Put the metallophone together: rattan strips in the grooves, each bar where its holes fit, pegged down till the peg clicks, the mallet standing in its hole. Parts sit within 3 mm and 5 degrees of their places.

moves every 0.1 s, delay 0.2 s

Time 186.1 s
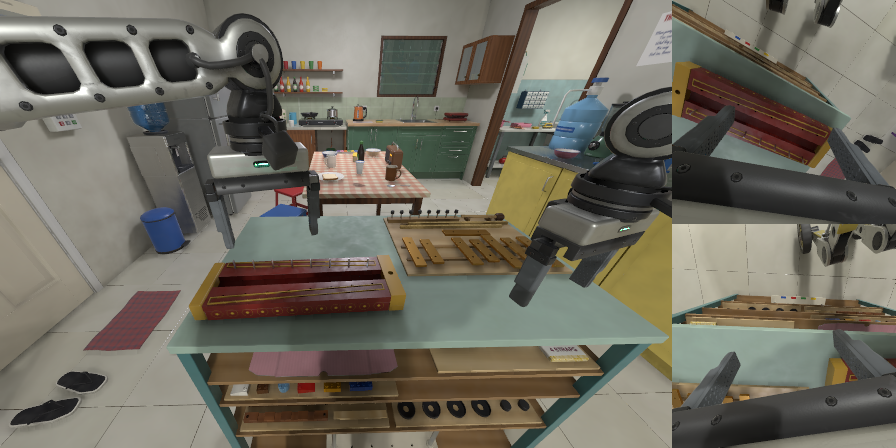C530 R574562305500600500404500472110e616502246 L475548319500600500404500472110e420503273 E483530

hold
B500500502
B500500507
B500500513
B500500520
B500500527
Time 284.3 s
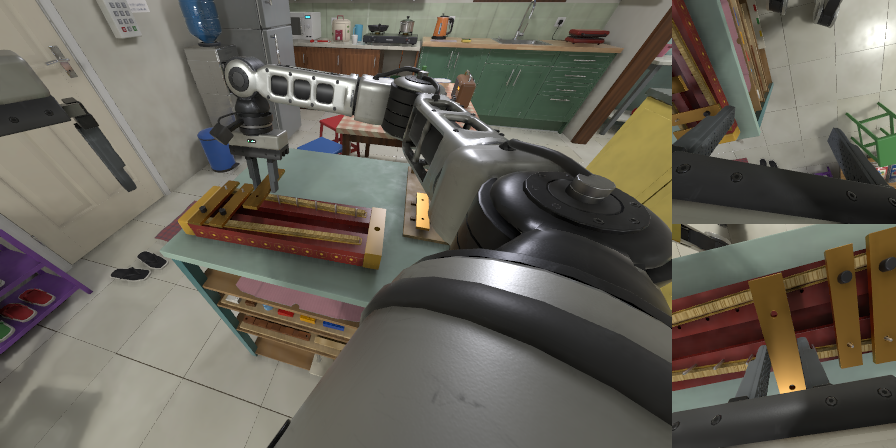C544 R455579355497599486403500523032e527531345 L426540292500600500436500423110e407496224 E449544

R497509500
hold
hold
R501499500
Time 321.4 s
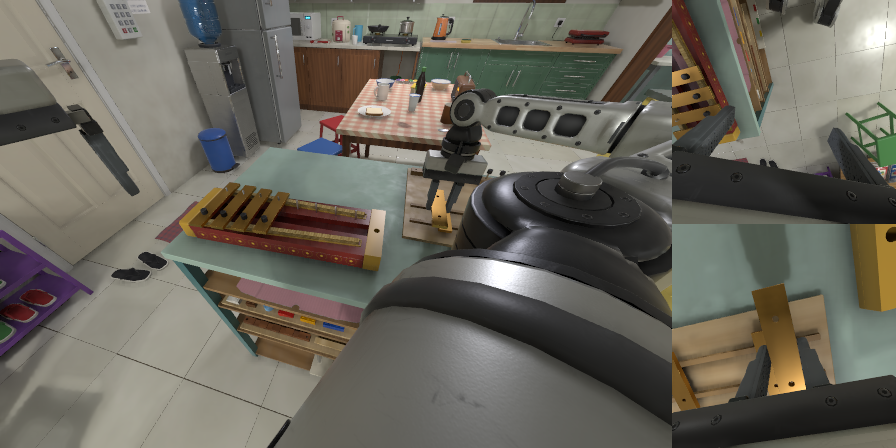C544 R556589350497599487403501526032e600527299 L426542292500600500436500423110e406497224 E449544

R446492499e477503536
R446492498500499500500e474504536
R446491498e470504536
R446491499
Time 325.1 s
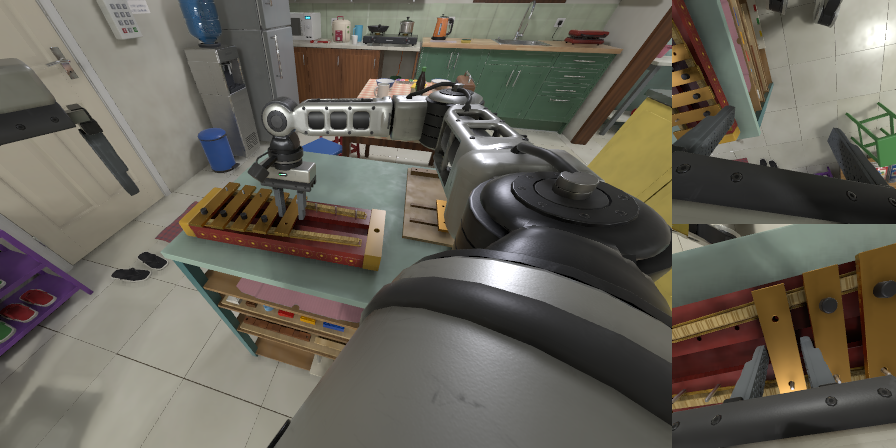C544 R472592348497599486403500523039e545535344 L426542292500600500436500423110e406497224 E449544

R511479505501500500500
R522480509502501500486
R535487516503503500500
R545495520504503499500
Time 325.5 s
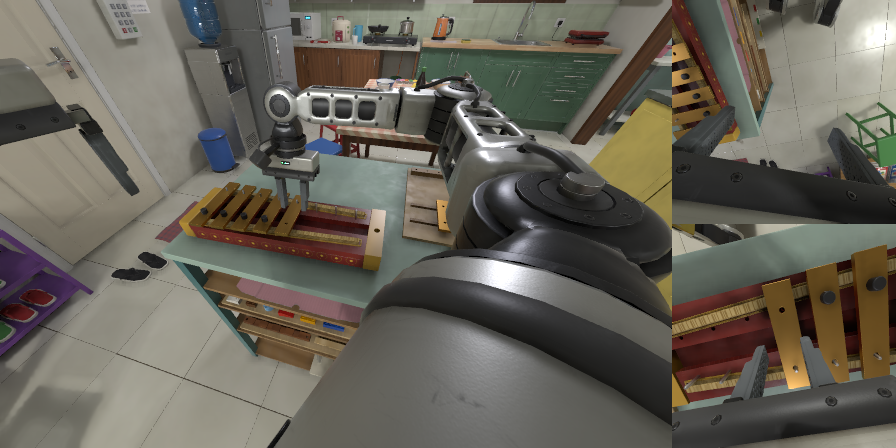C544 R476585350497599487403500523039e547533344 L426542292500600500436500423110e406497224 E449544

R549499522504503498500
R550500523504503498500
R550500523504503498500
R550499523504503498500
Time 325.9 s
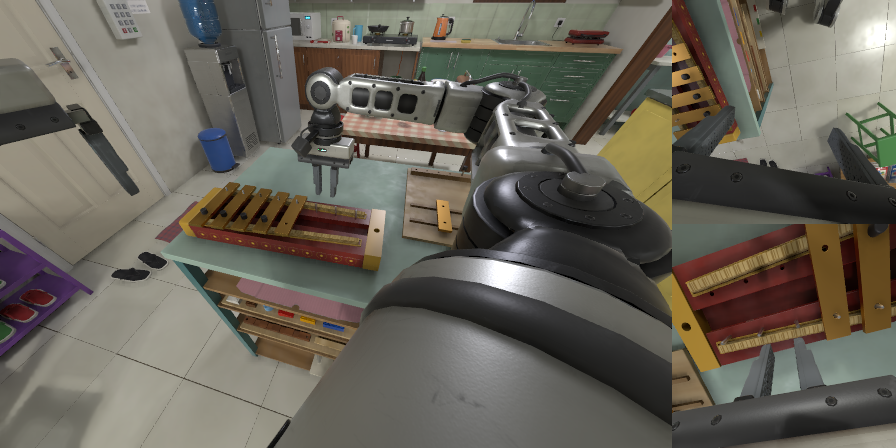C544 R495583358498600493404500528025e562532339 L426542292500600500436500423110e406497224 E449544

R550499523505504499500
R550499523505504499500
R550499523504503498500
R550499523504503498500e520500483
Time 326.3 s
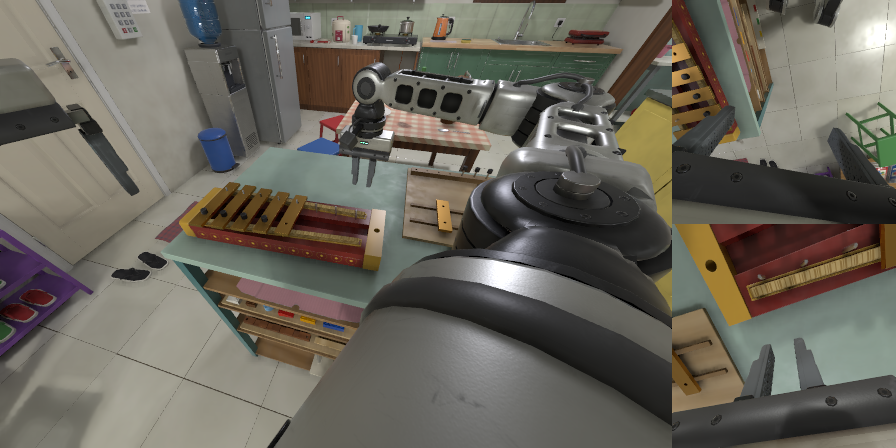C544 R518582368499600500406499533025e577530330 L426542292500600500436500423110e406497224 E449544

R550499523504503498500e517501484
R550499523504503498500e514500485
R550499522505504498500
R550499522505504498500
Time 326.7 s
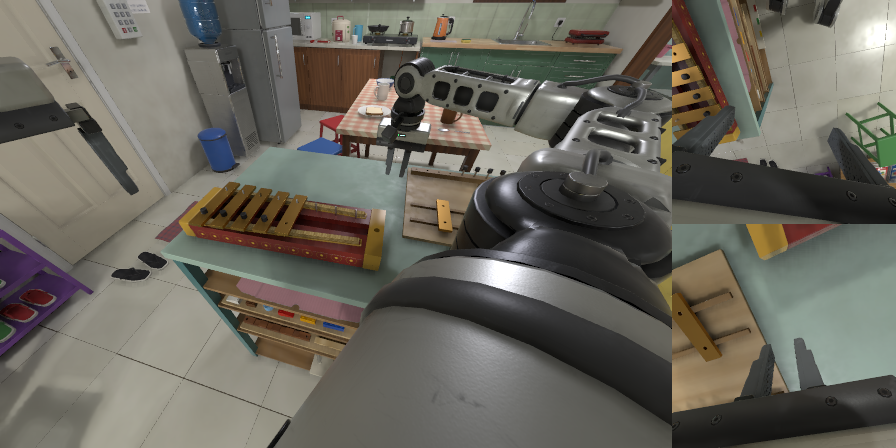C544 R540582379502600506407500537025e586529322 L426541292500600500436500423110e406497224 E449544

R550498523504503498500
R550499523504503497500
R550499523505504497500
R551499523505504498500
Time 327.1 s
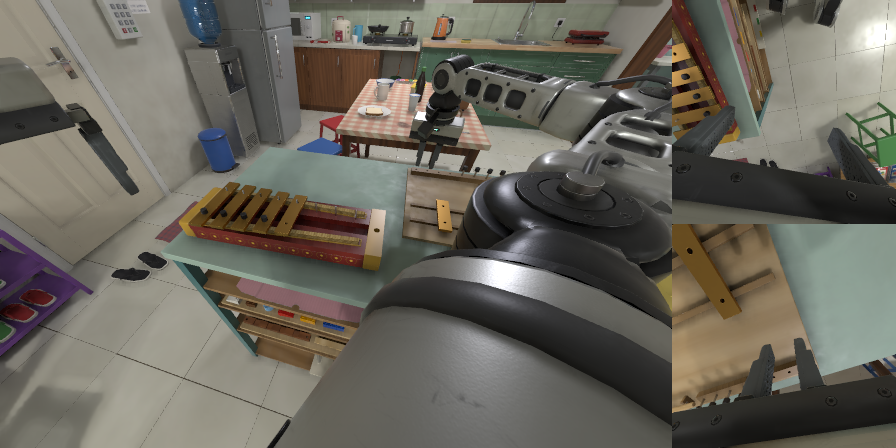C544 R563581389505599512409500542025e590529317 L426541292500600500436500423110e406497224 E449544

R550499522504503498500e498503504
R549500522504503497500e495504507
R547502522504503497500
R543506520504503498500
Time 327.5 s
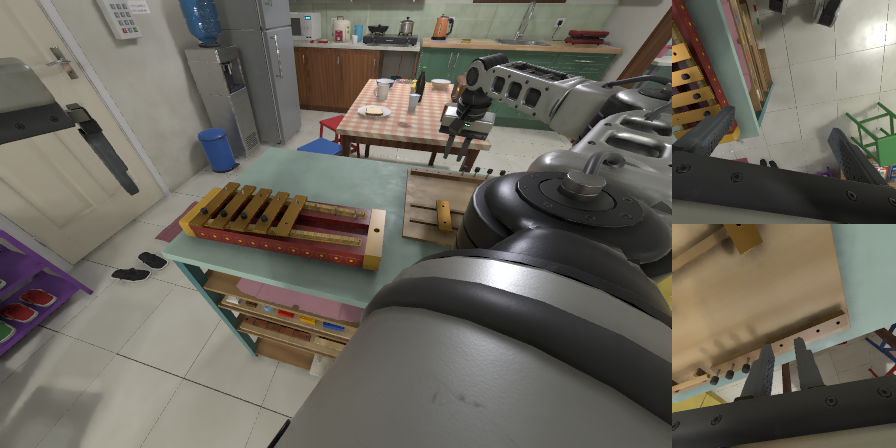C544 R585581398509598518412500547025e590529317 L426541292500600500436500423110e406497224 E449544

R529511514503502499500
R514513507502501499500
R504509503
hold
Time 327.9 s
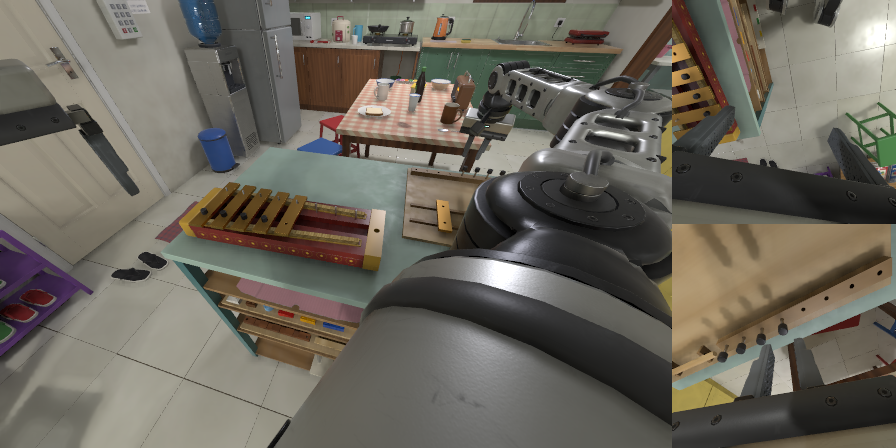C544 R601585405512597522413499550025e586530321 L426542292500600500436500423110e406497224 E449544

hold
hold
hold
hold
R499500500
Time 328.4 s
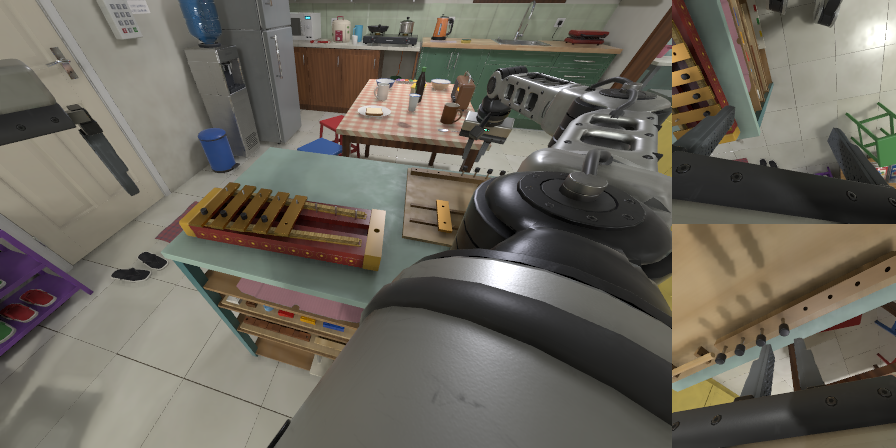C544 R602586406513597523413500550025e586530322 L426542292500600500436500423110e406497224 E449544

R499500501
hold
R499501500
hold
R500500500
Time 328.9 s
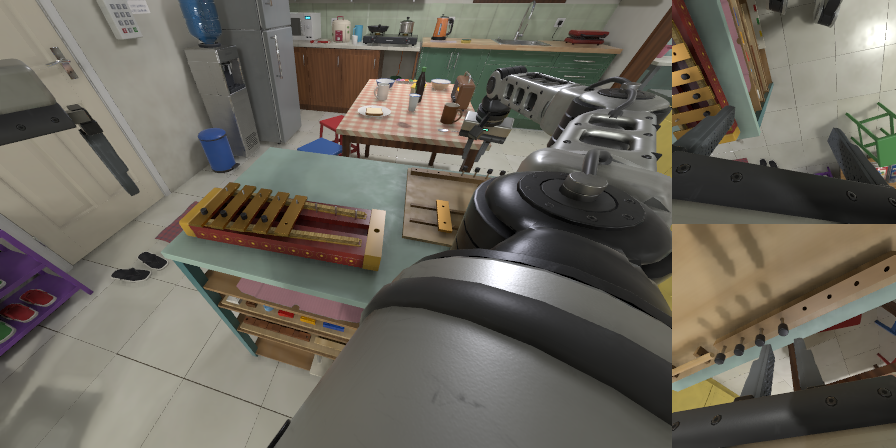C544 R602586406513597523413500550025e586530322 L426542292500600500436500423110e406497224 E449544

R500504500
R499512500
R498518499
R499518500
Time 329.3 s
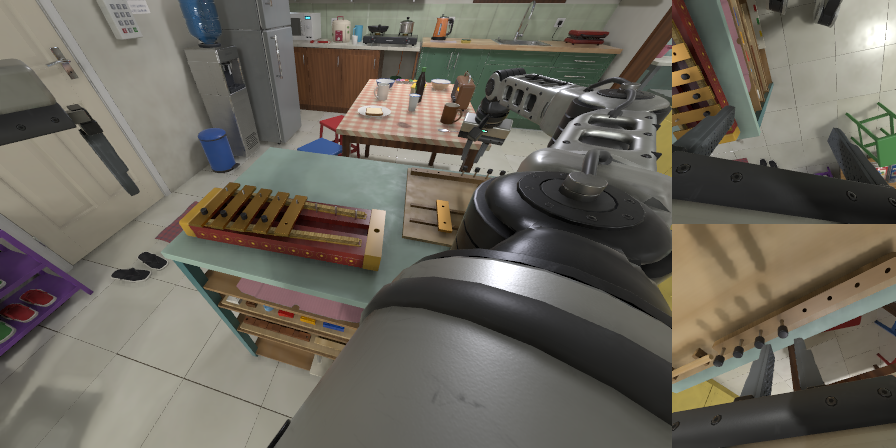C544 R601588406513597523413500550025e586530322 L426542292500600500436500423110e406497224 E449544

R500513500
hold
hold
hold
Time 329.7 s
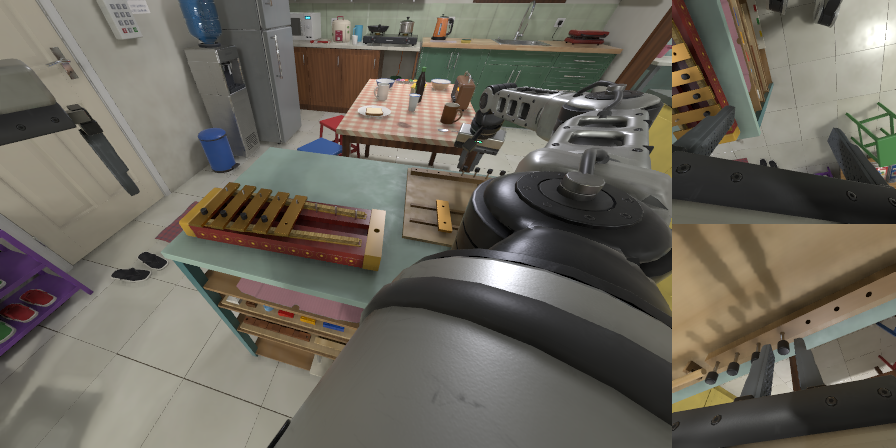C544 R601594406513597523413500550025e585531323 L426542292500600500436500423110e406497224 E449544

R500500500500500500475
hold
hold
hold
hold
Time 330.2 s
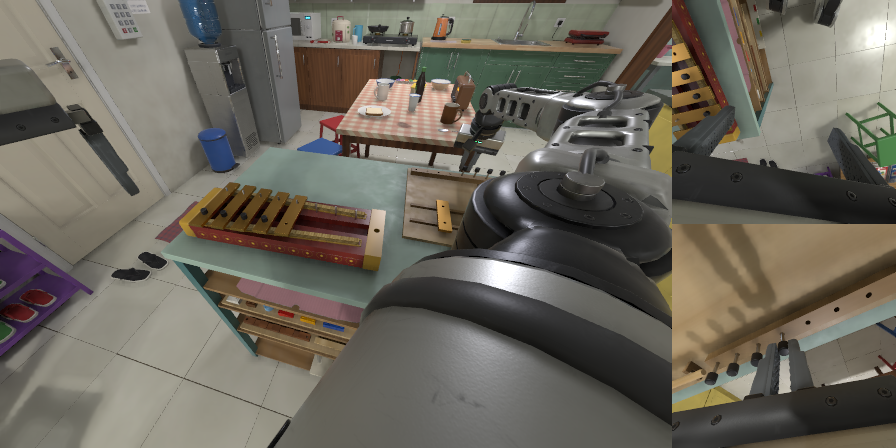C544 R601594406513597523413500550012e585531323 L426542292500600500436500423110e406497224 E449544

hold
R500492500
R499483499
R492476496
R483474492500499500500
R471481485500498500500
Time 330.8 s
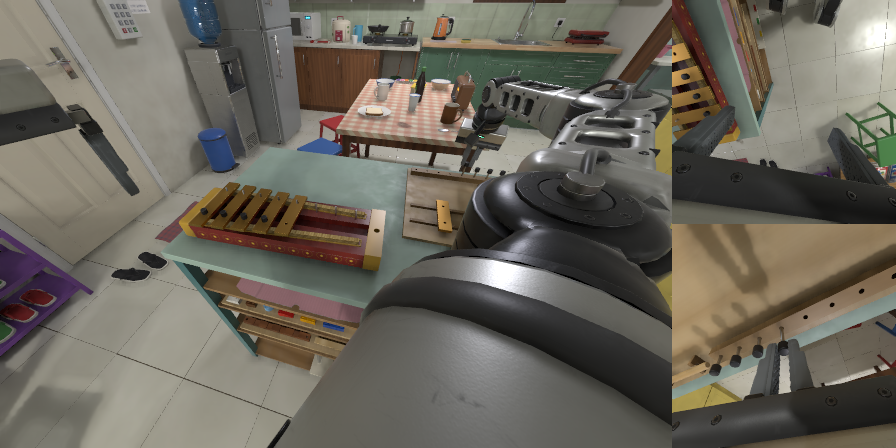C544 R600589405513597523413500550012e586530322 L426542292500600500436500423110e406497224 E449544

R460490479500497500500e514499484
R454494477499497500500e511501485
R452495476499497500500
R452495476499497501500
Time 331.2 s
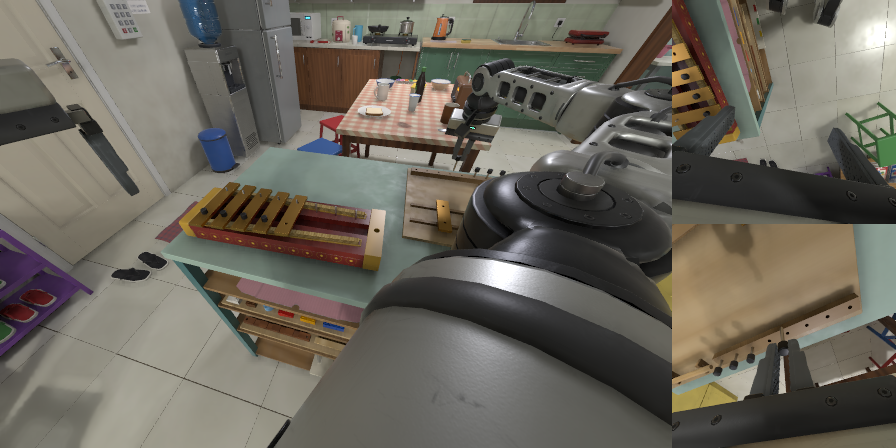C544 R586582398513596523412500547012e591529315 L426542292500600500436500423110e406497224 E449544

R452495476500497501500
R452496476500497501500
R451496476499497500500
R451496476499496500500
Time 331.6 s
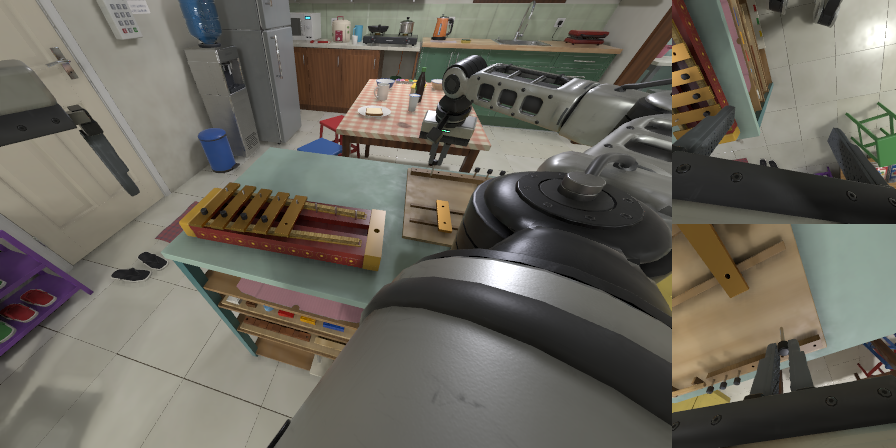C544 R565579388512596524410500543012e594528312 L426542292500600500436500423110e406497224 E449544

R451496476499496501500e493505511
R452496476499497501500
R452495476499497500500
R452495476499497500500
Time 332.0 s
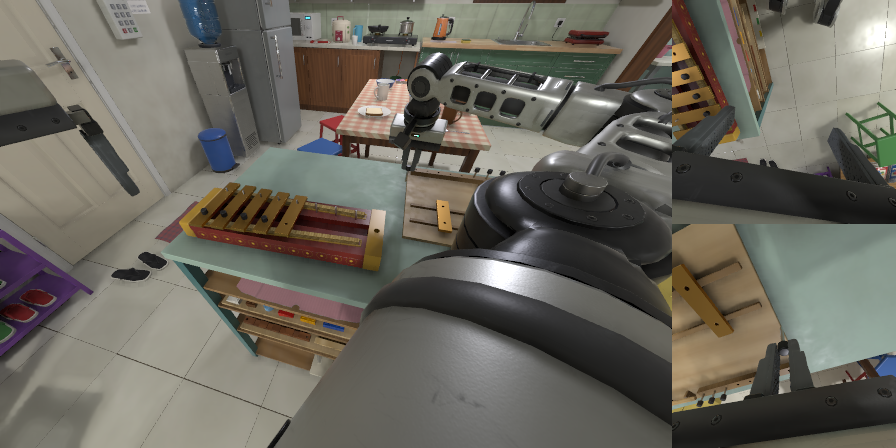C544 R543577377510597524408500538012e592529315 L426542292500600500436500423110e406497224 E449544

R452495476500497500500
R453495476500497501500
R453495476500497501500
R452495476500497500500
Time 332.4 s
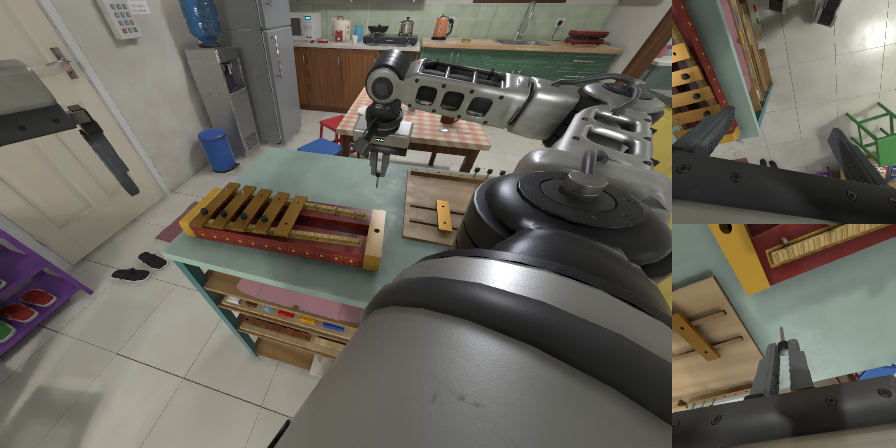C544 R522575366509596525406500534012e584529323 L426542292500600500436500423110e406497224 E449544

R452495476499496500500
R452495476499496500500
R453495477500497500500
R452495477500497500500e453499519 Le500501500
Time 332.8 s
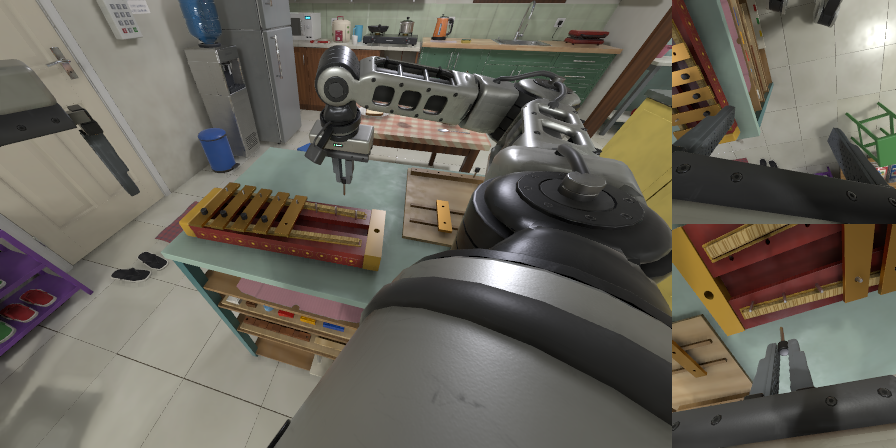C544 R501573356508597525404500529012e570530335 L426542292500600500436500423110e406497224 E449544

R453497477500497501500
R456502478500497501500
R462509480500497500500
R475514487
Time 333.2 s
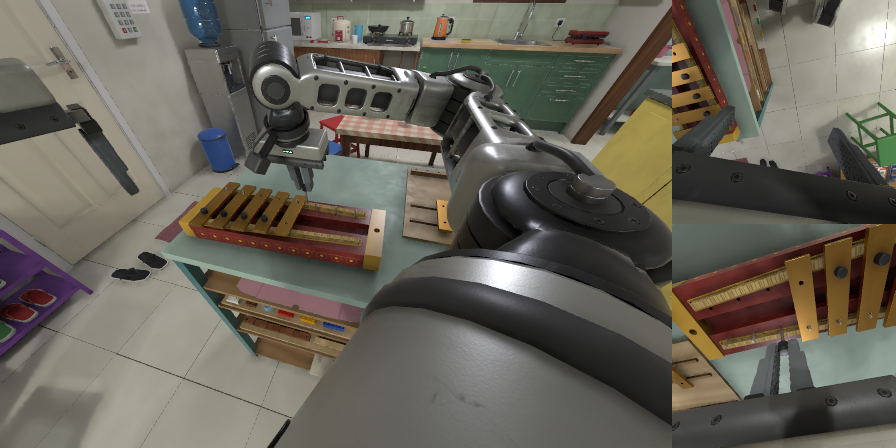C544 R480571346506597525403500525012e549530344 L426541292500600500436500423110e406497224 E449544

R489515495
R497510499
hold
hold
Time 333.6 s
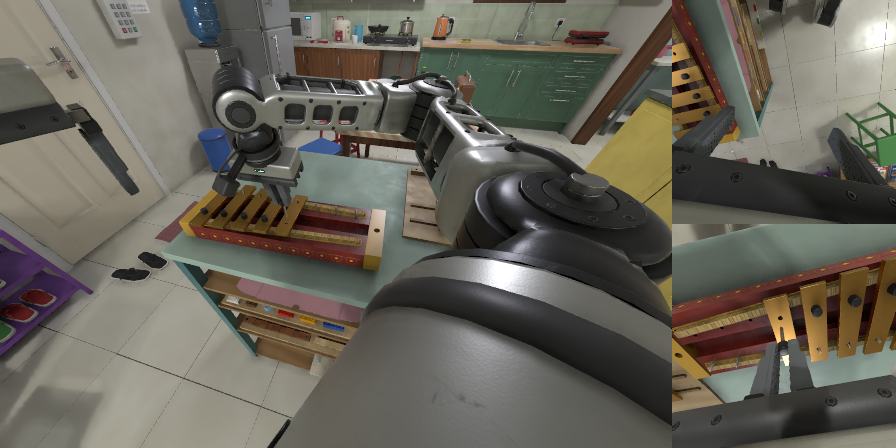C544 R470576341506597525403500523012e536533345 L426541292500600500436500423110e406497224 E449544

hold
hold
hold
R501499500
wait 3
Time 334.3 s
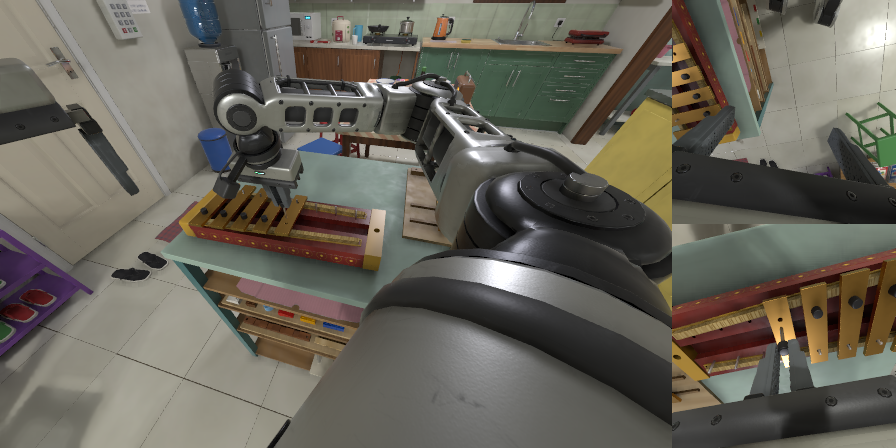C544 R471577341506597525403500523012e536533345 L426541292500600500436500423110e406497224 E449544

R499504497
R498508495
R498510496
R499511499
R500512500
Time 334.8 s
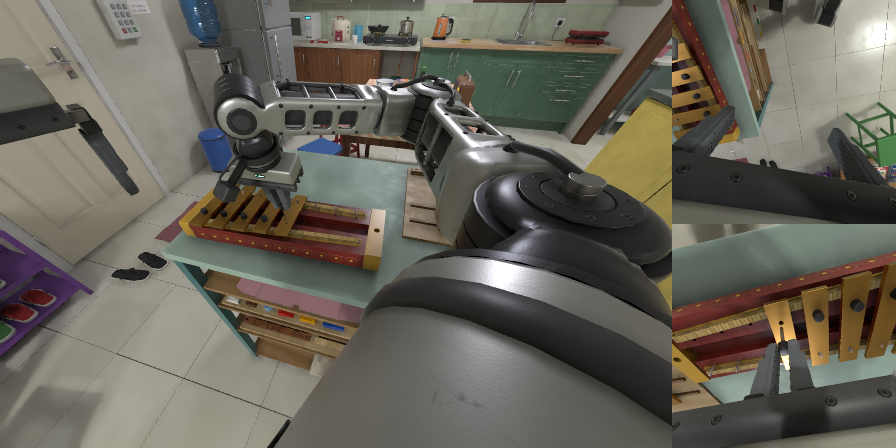C544 R470578340506596526403500523012e536534345 L426541292500600500436500423110e406497224 E449544

R500513500
R500514500
R500516500
R500516500
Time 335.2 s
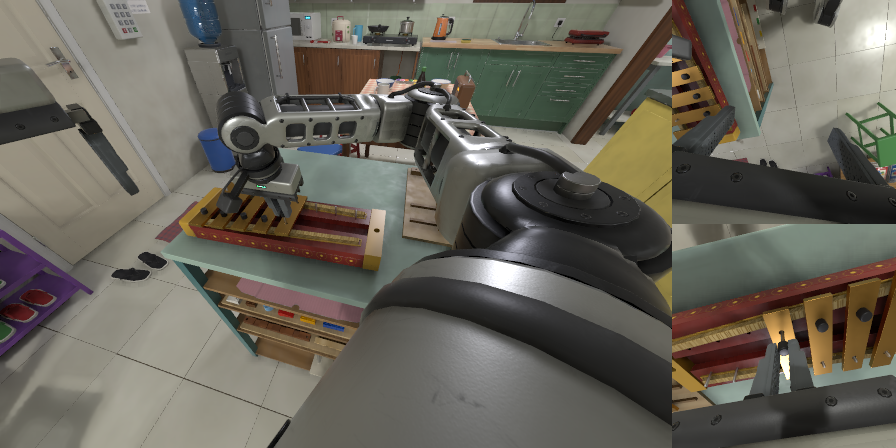C544 R470583340506596526403500523012e536535345 L426541292500600500436500423110e406497224 E449544

R500517500
R500512500
hold
hold
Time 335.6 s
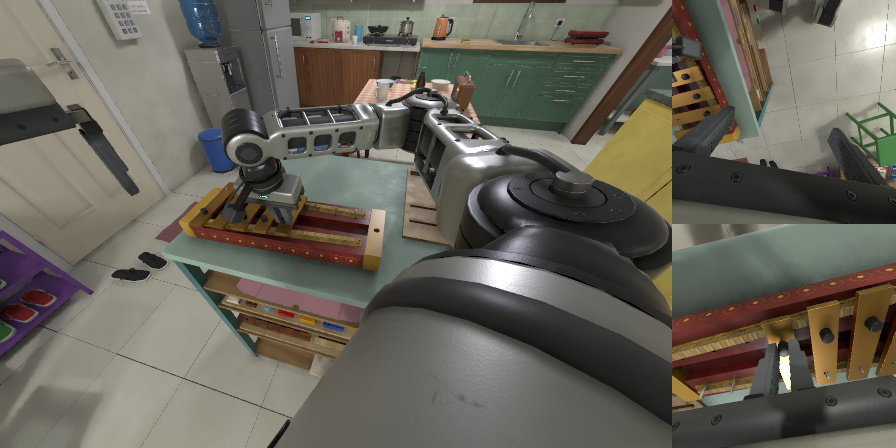C544 R470588340506596526403500523013e536538345 L426542292500600500436500423110e406497224 E449544

R500502500
R500501500499500500511
R500500500
hold
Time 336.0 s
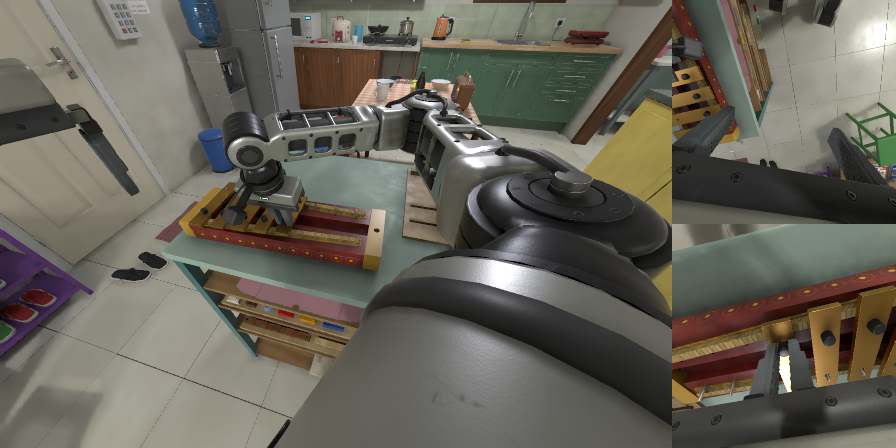C544 R470588340506596526403500523015e536538345 L426541292500600500436500423110e406497224 E449544

hold
R500498500
R500492501
R503484501
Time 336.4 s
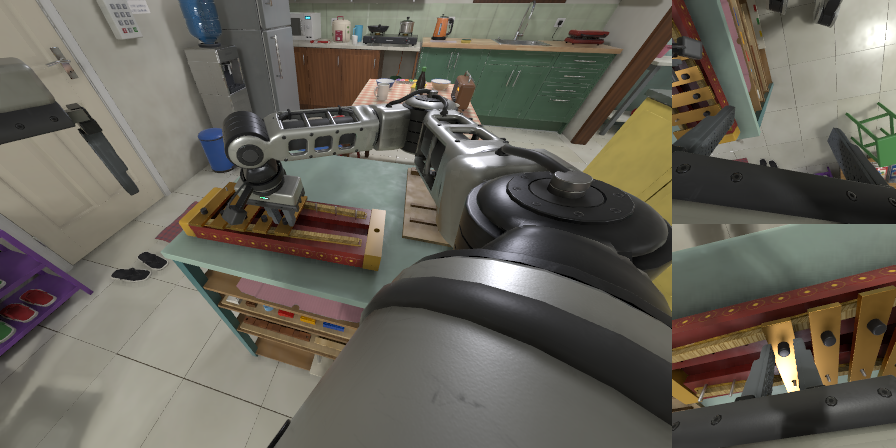C544 R470588339506597525403500523024e536538345 L426541292500600500436500423110e406497224 E449544

R513482505499500500500e516489500
R525485509498500500517
R537492514498500501500
R546499517497500501500
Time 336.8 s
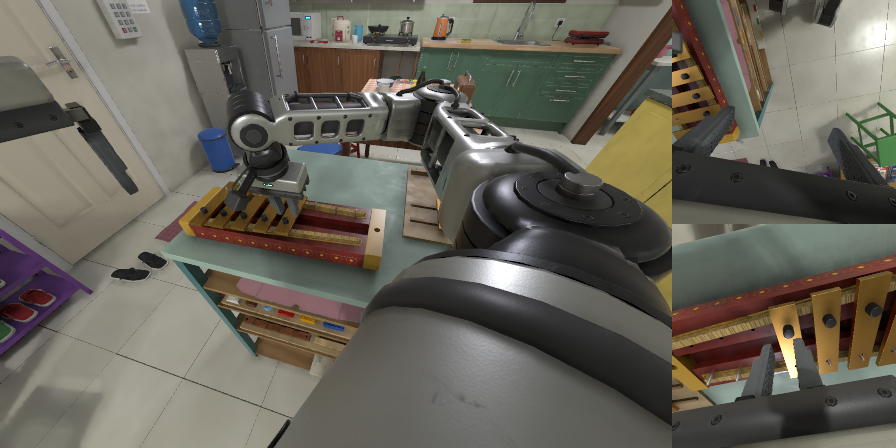C544 R474581341506597524403500523024e539534345 L426541292500600500436500423110e406497224 E449544

R549502519497500500500
R550502519497500500500
R550502518497501501500
R550502518497501501500
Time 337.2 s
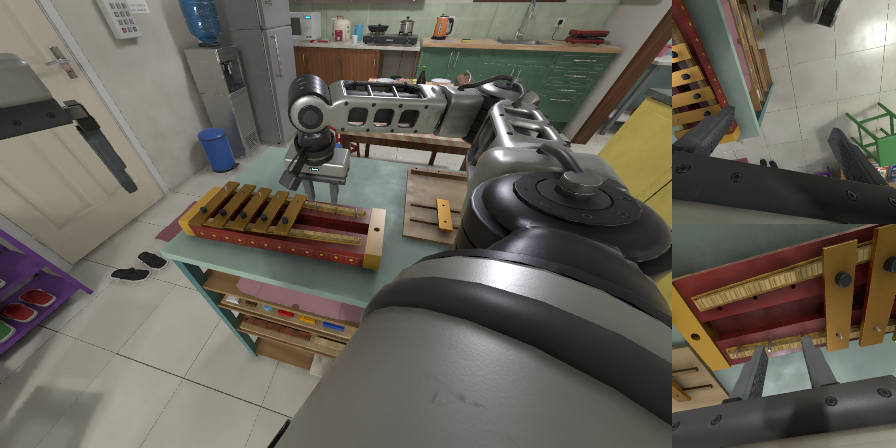C544 R494581349505598520403500523041e561532340 L426541292500600500436500423110e406497224 E449544

R551502517497500500500
R551502516497500500500
R552502513497501500500
R552502511497501500500
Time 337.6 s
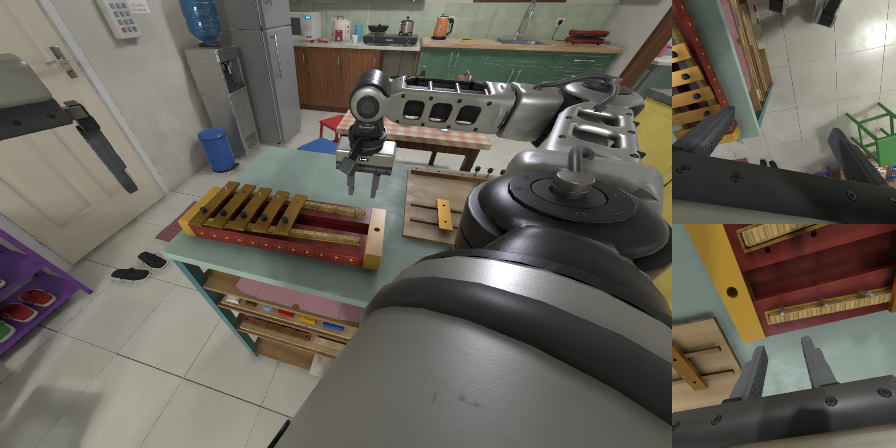C544 R517581356503599516403500523041e581529326 L426541292500600500436500423110e406497224 E449544

R552502510497500501500
R553503508497500501500e520498469
R554503505496501500500
R553502503496501500500
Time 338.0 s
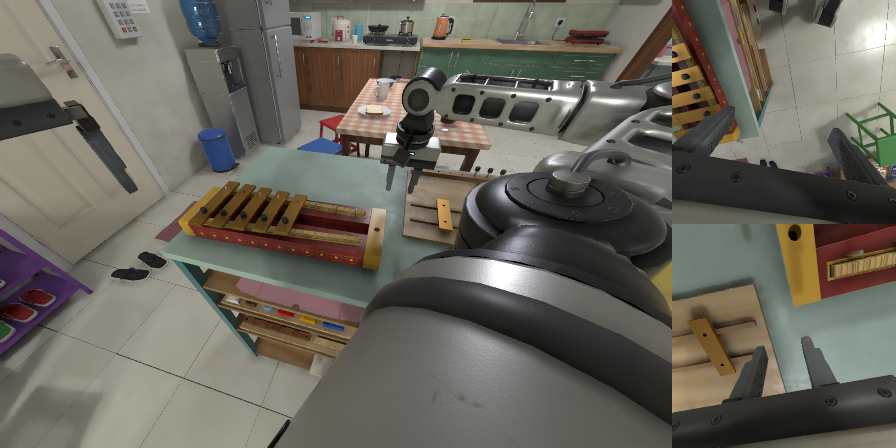C544 R540582361502599511403499524041e594526311 L426541292500600500436500423110e406497224 E449544

R553502500496500500500
R553502499497500501500
R554503497497500501500e508501478
R553502494496500500500e507502479
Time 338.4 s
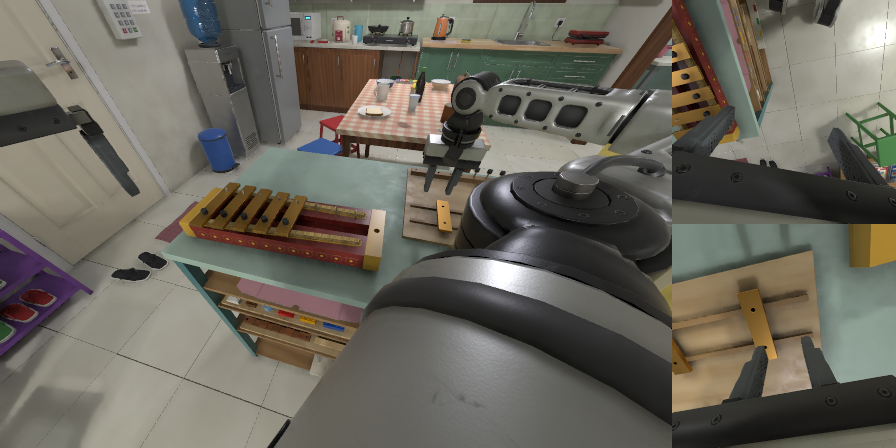C544 R564584362501600505403500524041e600525299 L426542292500600500436500423110e406497224 E449544

R553502492496501500500
R553502490496501501500
R552503487496500501500
R552503486497500500500
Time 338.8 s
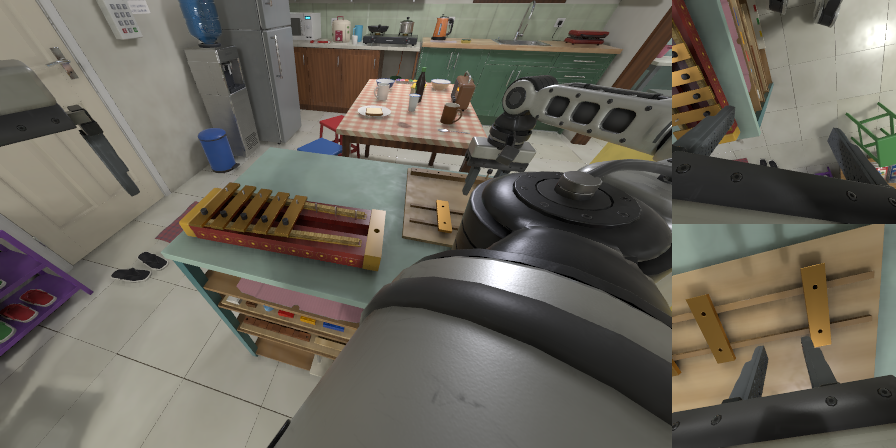C544 R588585359499600499403499525041e603525290 L426542292500600500436500423110e406497224 E449544

R551502484497501500500
R551502482496501500500
R550502480496500500500e501503495
R548503479496500501500e501506499
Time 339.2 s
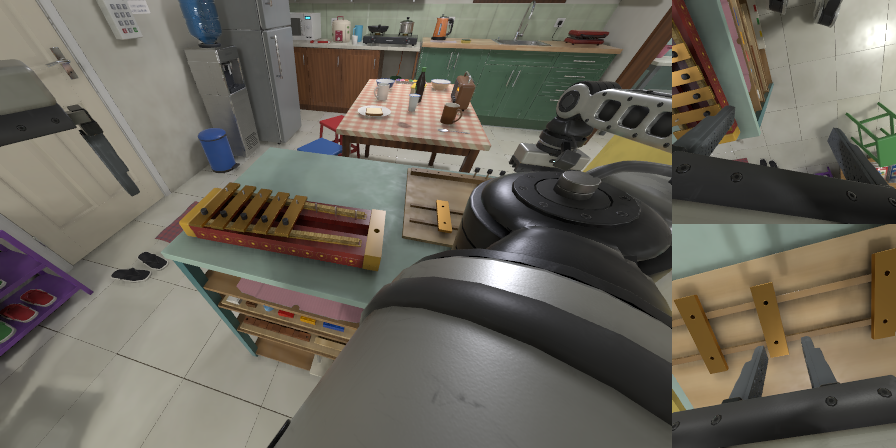C544 R611586352498600494403499526041e604525284 L426542292500600500436500423110e406497224 E449544

R546506479496500501500
R541509481497500500500
R527513487
R513514494499500499500
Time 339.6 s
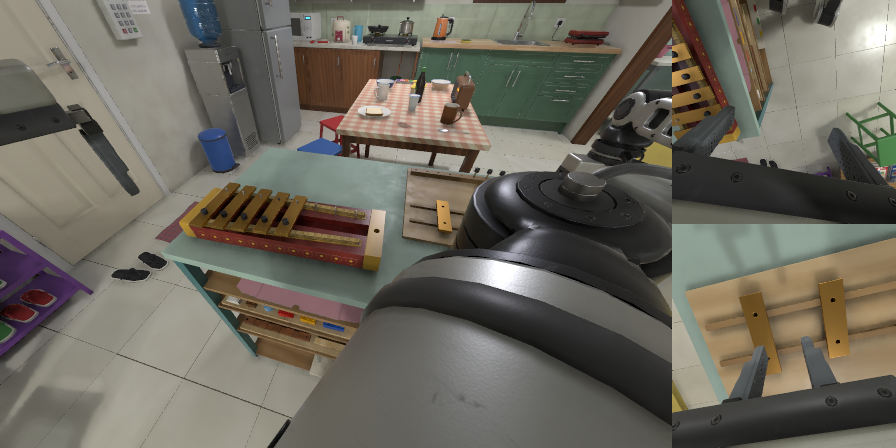C544 R632588342496599488404499526041e605527284 L426542292500600500436500423110e406497224 E449544

R505509498
hold
R500500501500500500500
hold
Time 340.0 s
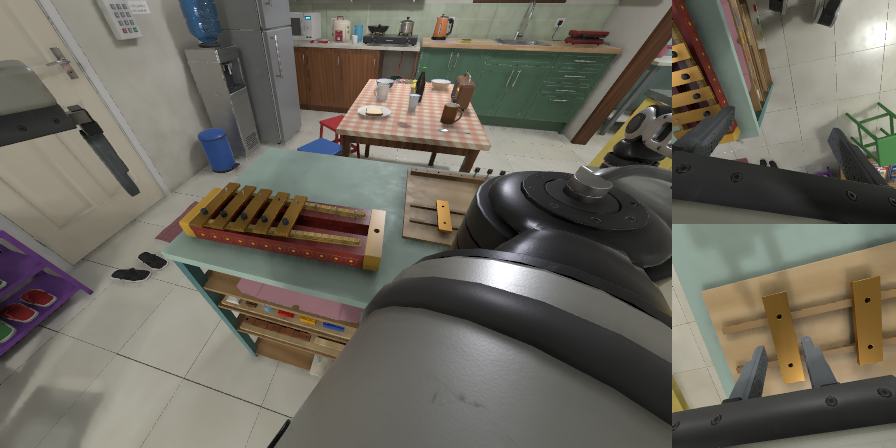C544 R638593340496599486404500526041e605529285 L426542292500600500436500423110e406497224 E449544

hold
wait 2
R500506500
R501512501
R501518501
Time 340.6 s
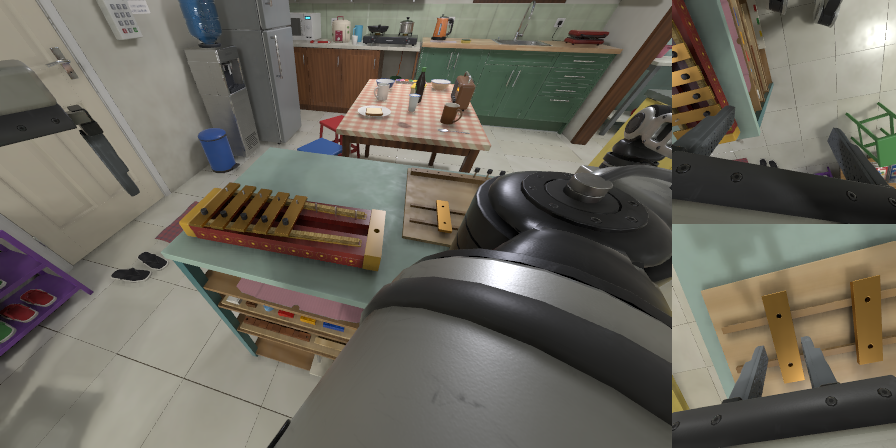C544 R638593340496599486404500526041e604529285 L426542292500600500436500423110e406497224 E449544

R500521500500501500500
R500518500
R500512500
R500506500
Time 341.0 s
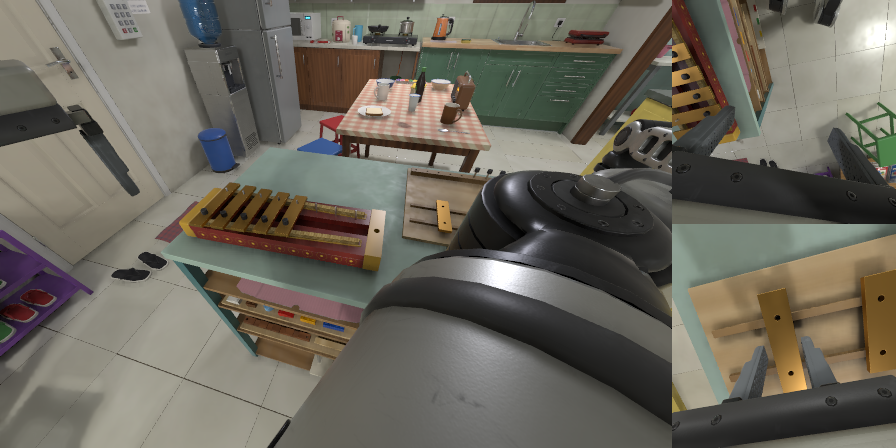C544 R638600340496599486404500527041e604533286 L426542292500600500436500423110e406497224 E449544

hold
hold
R500500500500500500476
hold
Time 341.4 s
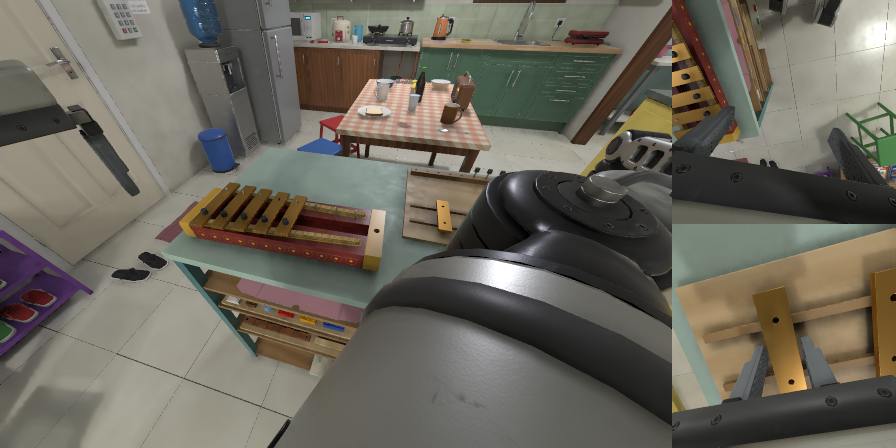C544 R638604340496599486404500527041e604535287 L426542292500600500436500423110e406497224 E449544

hold
hold
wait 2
R500492500
R499484500
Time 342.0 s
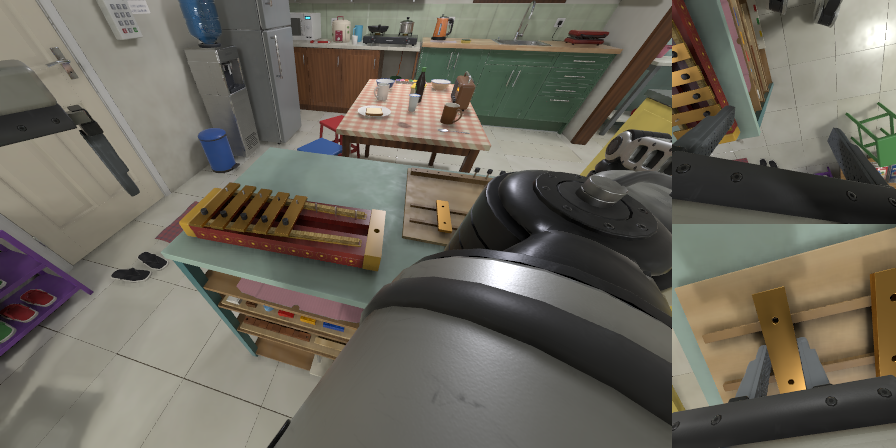C544 R638604340496599487404500527032e604535287 L426542292500600500436500423110e406497224 E449544

R490478503
R479477506
R465483510500499500500
R455490513
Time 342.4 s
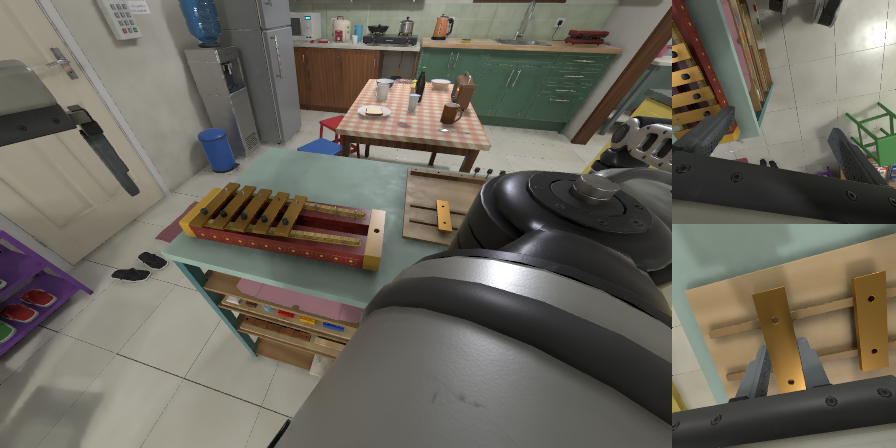C544 R635597341496599487404500527032e604532285 L426542292500600500436500423110e406497224 E449544

R451494514
R450495513
R449494512
R449494511500499501500
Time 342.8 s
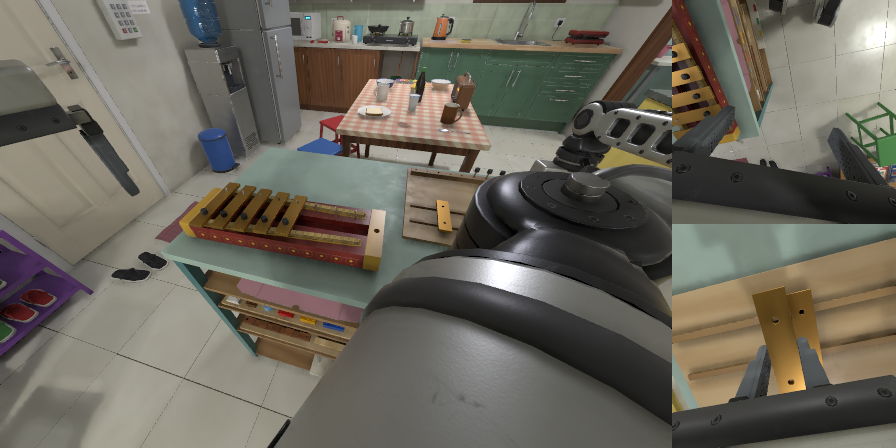C544 R615593347497599487404500526032e605528283 L426542292500600500436500423110e406497224 E449544

R449494509
R448494508
R449494507
R449494506
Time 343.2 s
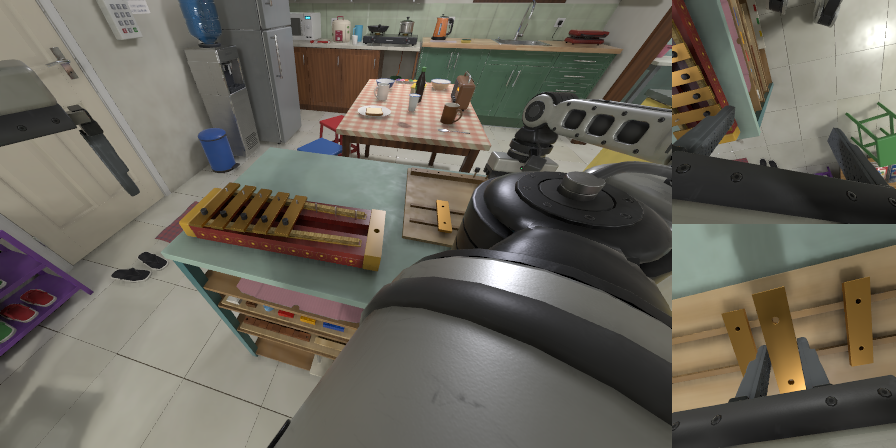C544 R592590351496599487403500526032e604527287 L426542292500600500436500423110e406497224 E449544

R448495505500499500500e494504520
R448495504
R448494502
R448494500
